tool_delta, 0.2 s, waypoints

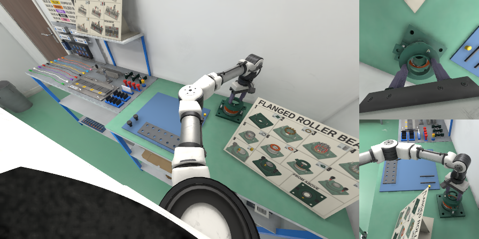R 338 479 554, 0 100 0, -96 0 -28, 60. Base. Head 26 50. Camera 1438, 0 77 64, 100 0 0

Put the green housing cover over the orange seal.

R500501501500500500491 B500500500 E499500
